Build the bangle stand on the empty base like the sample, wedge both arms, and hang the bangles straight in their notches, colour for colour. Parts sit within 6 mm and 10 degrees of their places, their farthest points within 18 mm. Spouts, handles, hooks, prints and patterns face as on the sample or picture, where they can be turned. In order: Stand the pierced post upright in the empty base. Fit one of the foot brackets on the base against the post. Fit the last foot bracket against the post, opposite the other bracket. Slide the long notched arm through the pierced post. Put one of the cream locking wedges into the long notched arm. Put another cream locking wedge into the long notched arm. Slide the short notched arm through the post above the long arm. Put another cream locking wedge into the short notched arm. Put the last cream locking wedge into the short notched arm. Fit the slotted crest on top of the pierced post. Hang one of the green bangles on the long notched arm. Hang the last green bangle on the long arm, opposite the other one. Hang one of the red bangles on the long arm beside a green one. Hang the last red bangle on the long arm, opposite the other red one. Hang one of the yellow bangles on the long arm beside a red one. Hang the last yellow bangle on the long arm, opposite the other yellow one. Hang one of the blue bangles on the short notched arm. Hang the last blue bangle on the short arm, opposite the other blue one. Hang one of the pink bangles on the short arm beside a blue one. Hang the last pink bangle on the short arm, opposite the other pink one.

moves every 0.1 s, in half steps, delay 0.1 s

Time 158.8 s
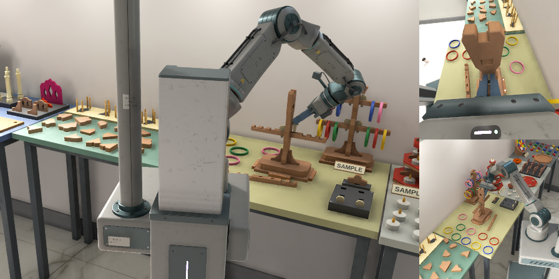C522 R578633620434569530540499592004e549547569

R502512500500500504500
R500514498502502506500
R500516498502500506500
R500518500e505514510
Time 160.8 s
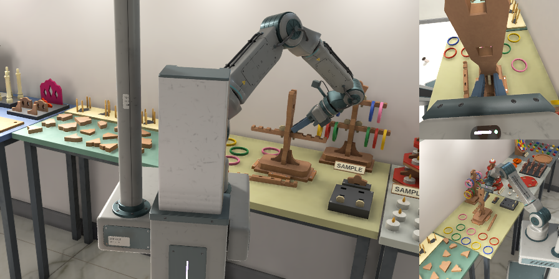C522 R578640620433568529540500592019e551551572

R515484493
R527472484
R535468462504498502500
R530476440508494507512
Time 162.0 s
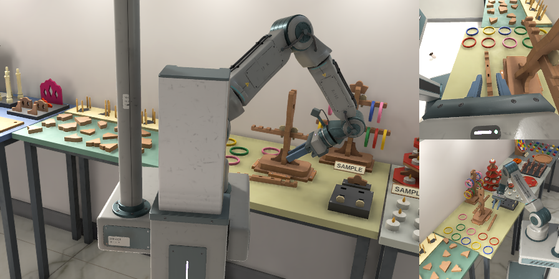C522 R569658594427563526530496595031e557552566

R463564513494496498500
R477546510494498498500
R492524505
hold
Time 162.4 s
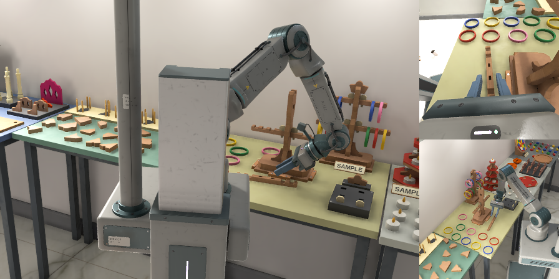C522 R562670596427565521528500596031e557559573

hold
hold
hold
R500512500
R500526500
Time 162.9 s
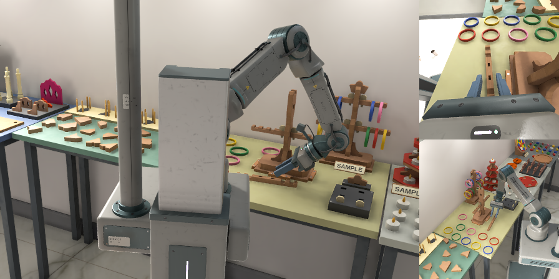C522 R562670596427565521528500596031e557559573

R500532500
R500528500
R500522500
R500518500
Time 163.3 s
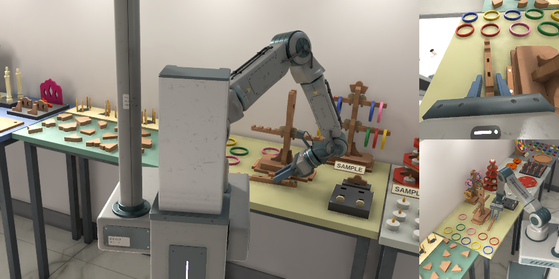C522 R562676597427565521528500596031e559564574

R500510500
hold
hold
R500500500502500500469
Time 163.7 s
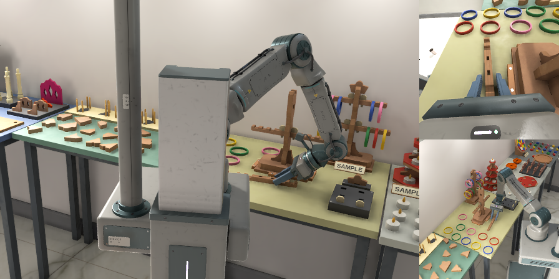C522 R562678596427565521528500596031e560566575

hold
hold
hold
R500492500
R500474500
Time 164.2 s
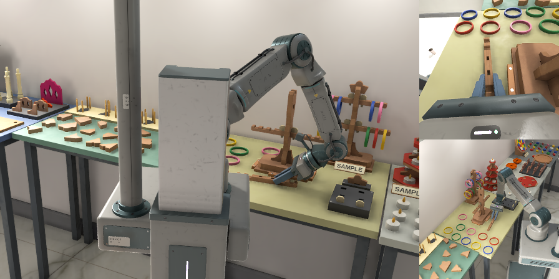C522 R562678596427565522528499596017e560565575

R506452498502502498500
R519432493506506494500
R541424487509510493500
R566424481511512493500
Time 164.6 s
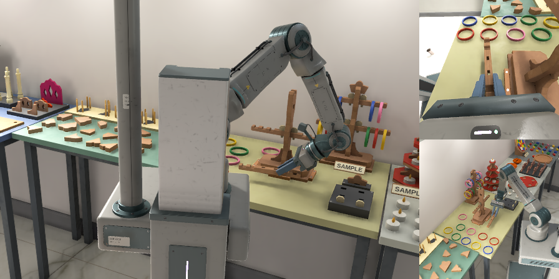C522 R565667596429566526531495595017e558558571

R580426478509510493500
R584426478506508494500
R581426484504506496500e508484472
R581424492502506498500e510492479
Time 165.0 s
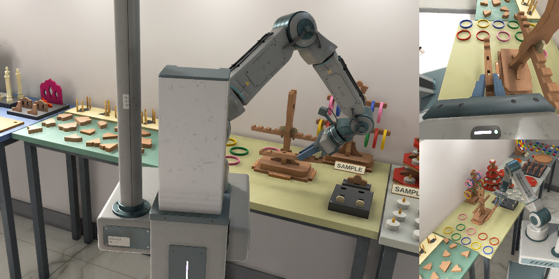C522 R581651591435568534537489592017e558549562

R578422499500506500500e511498481
R576422507
R575422517498502502500
R574422529496502504500
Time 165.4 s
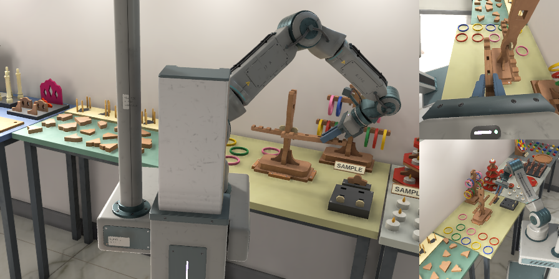C522 R598635591436568536540489591017e561549558

R565428543494502506500
R552438556491500507500
R530456556491500507500e530544504
R505476546492498505500e518528503
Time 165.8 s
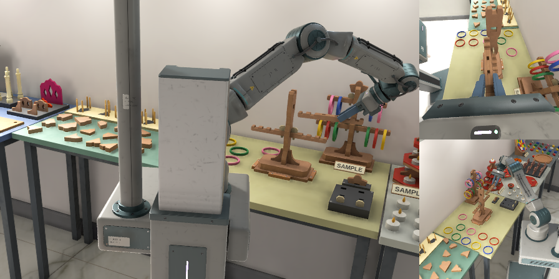C522 R610620601434568532540496591017e567556558

R492490532496500504500
R493498516498500502500
R498500504500500502500
hold
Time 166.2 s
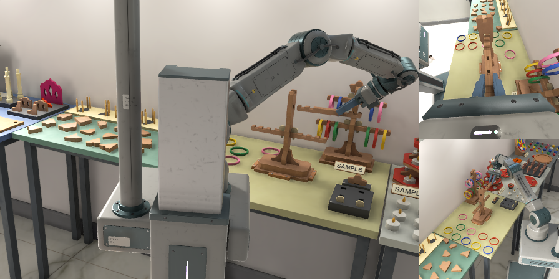C522 R610618606432567530540500592017e569560559

hold
R492500503500500500509
R483500507
R481500507
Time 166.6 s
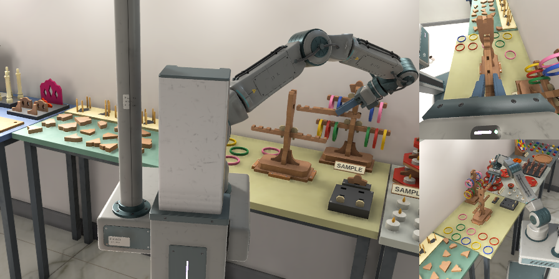C522 R609618606432567530540500592017e569560559

R485500507500500500509
R490500505
R488500505
R486498505
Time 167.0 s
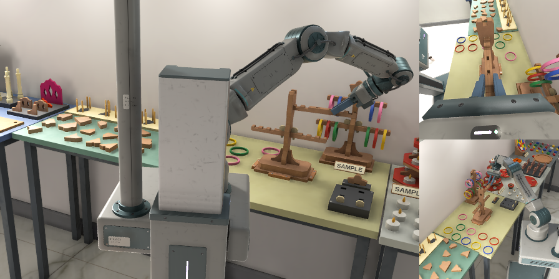C522 R606618608432567530540500592018e566557560

R483500507
R490500505
hold
hold
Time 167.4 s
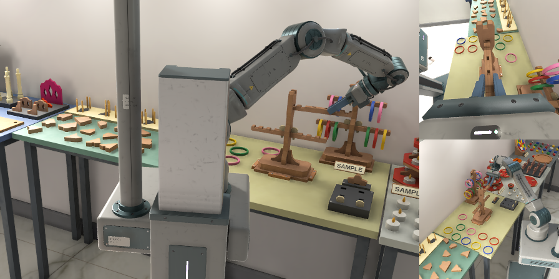C522 R603618609432567530540500592018e564555560

R486500505
R469502514
R452500521
R446500524
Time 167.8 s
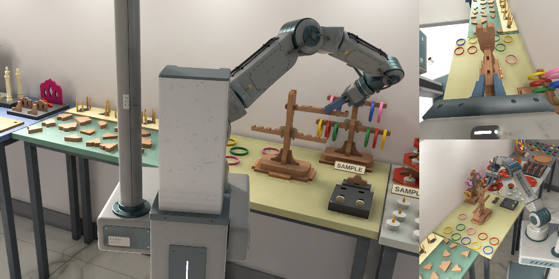C522 R599619611432567530540500592018e562553561

R442500526
R442502526
R448502522
R457500519502500502500
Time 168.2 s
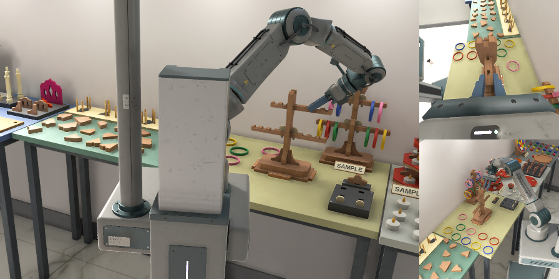C522 R587619616432567530540500592018e555547563

R467500516
R479500511
R490500505
hold
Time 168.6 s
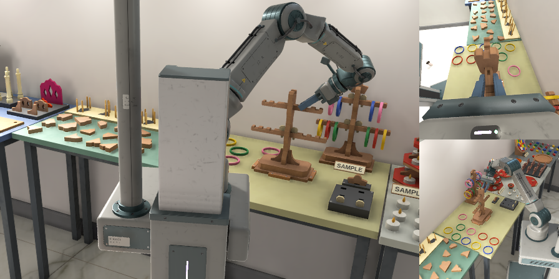C522 R581619619431566530540500592018e551544564

hold
R500500500500500500513
hold
hold
hold
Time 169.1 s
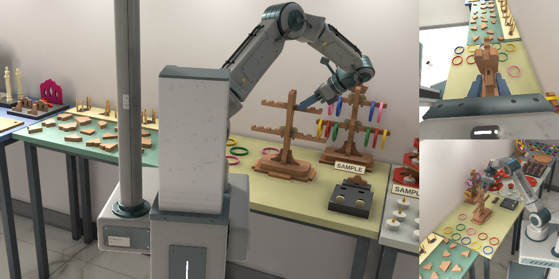C522 R581619619431566530540500592031e551544564

R500496498
R506480496
R513462491
R522450473498500496500
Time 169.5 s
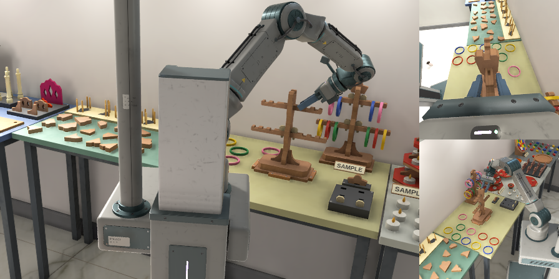C522 R581618619431566530540500592031e550543564

R529450454497500492500
R531480428495500490500
R528516410495500490488
R525544403495500492500
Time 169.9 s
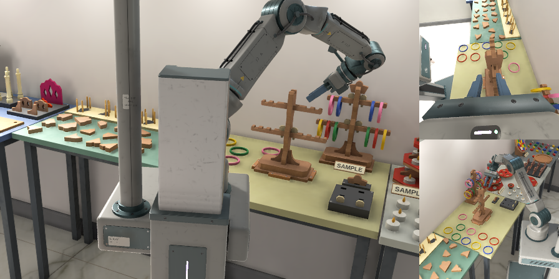C522 R587609609435570529540500592031e550539559

R525556405495500492500
R524566409495500490500
R524568413497500490500
R524570417497498492500
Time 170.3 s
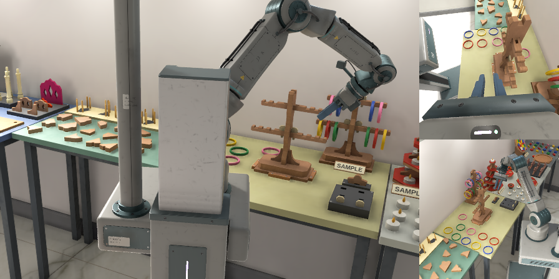C522 R592620590440575527541500591019e552537554

R526574420495498492500e528520496
R528576422495500492500e530524498
R527578424495500492500
R529580426495500490500
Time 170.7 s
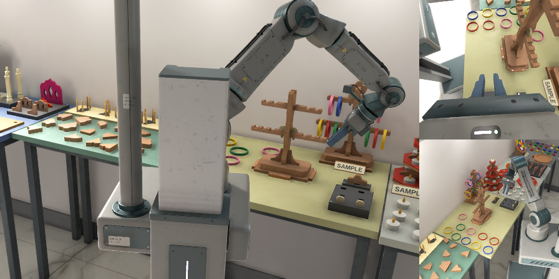C522 R598636573444579524540500592019e557541552

R529582432495500490500
R524582440495500488500
R519582451495500488500
R510566471497500490500
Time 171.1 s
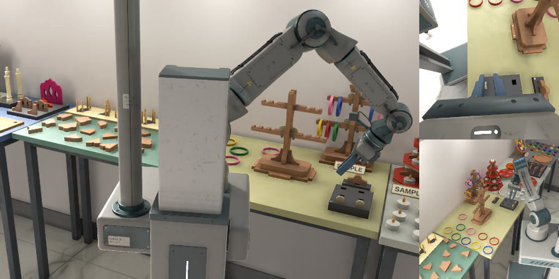C522 R604653558450584522540500592019e565548550

R503548486496500494500
R500524496498500496500
hold
hold
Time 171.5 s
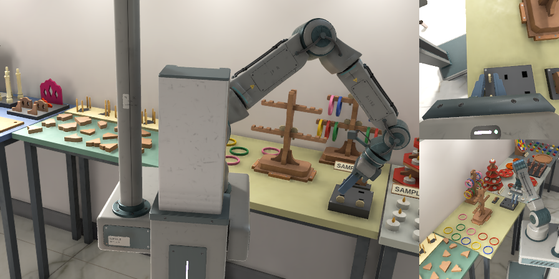C522 R605664554454587520540500592019e569553550

hold
R500512500
R500524500
R500528500
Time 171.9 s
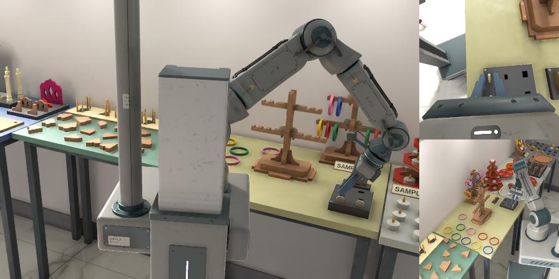C522 R605666554454587520540500592019e569553550

R500524502
R500522500
R500518500
hold
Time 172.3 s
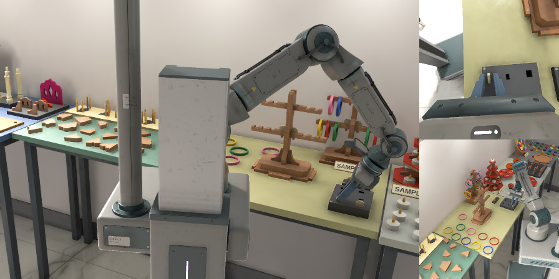C522 R605671554454587520540500592019e571557551

hold
R500500500500500500481
hold
hold
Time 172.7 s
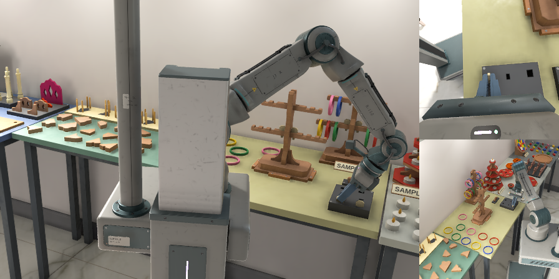C522 R605672554454587520540500592004e572557551

hold
R498498500
R498482500
R500464500
R500444502
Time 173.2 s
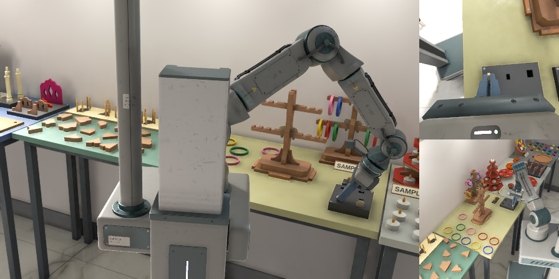C522 R605670554454587520540500592004e571556550

R497430510
R494418532
R488416555500500498500
R483420573
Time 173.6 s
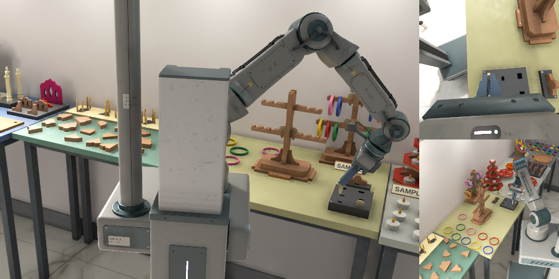C522 R605656557455587520540500592004e565548550

R476426581
R474428582
R472428582
R470426582500500500500
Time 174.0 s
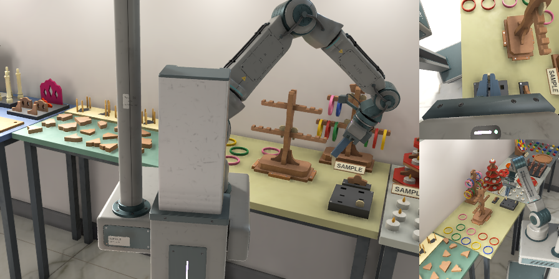C522 R600640573456587520540500592004e554539554

R470426580
R472424578
R474422578
R476422579
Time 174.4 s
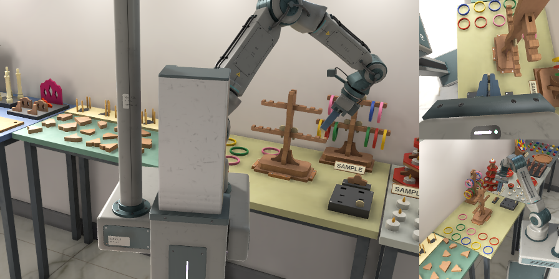C522 R594624590456588520540500592004e544533556

R480426579
R482436581
R482450581502500502500
R479476565
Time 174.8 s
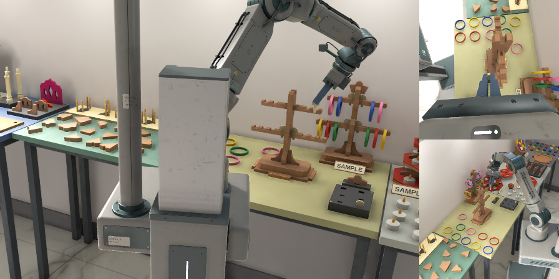C522 R589609607456588520540500592004e539532559

R481496545
R488504521
hold
hold
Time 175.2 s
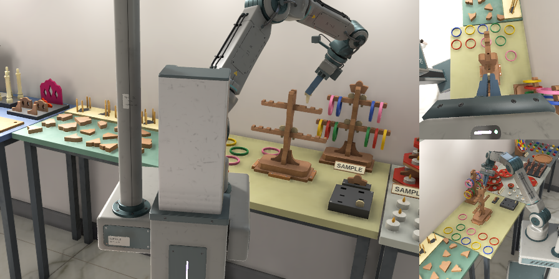C522 R585606617455587520540500592004e538533562

hold
R490502505
R479502511
R471502514
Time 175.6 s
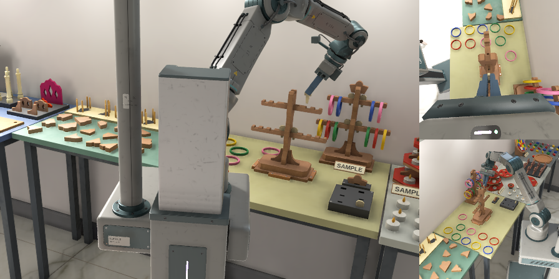C522 R585606617455587520540499592004e538533562

R469504512
R477508508
R488508505
R494506502
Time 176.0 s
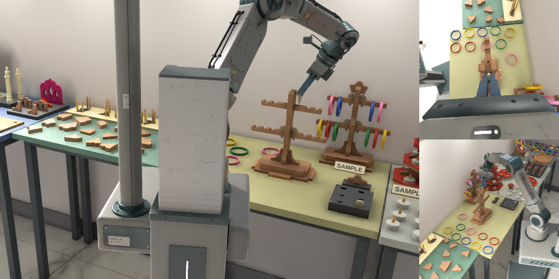C522 R579607620455587520540499592004e535531562

R498502502
hold
hold
R500506500
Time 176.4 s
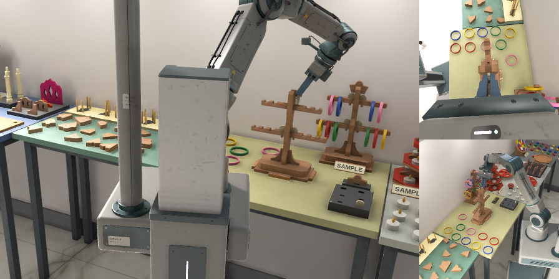C522 R578608620455587520540499592004e534531562

R500510500
R500512500500500502500
R502512498500500504500e503510508
R502514498502500506500
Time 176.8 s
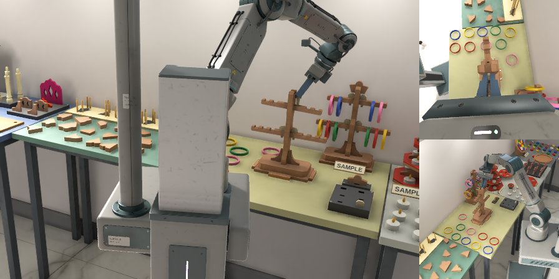C522 R579609620455587520540500592004e535532563

R500516500502500506500
R500518500
R500522500
R500524500
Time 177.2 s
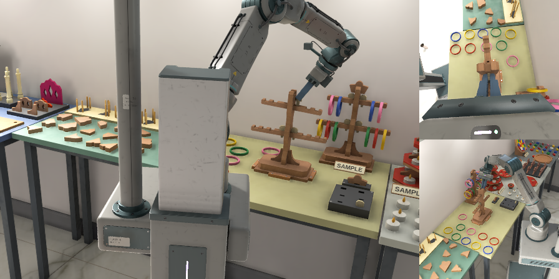C522 R579612620451585521540500592004e536534564

R500524498
R500524498
R500522500
R500522500
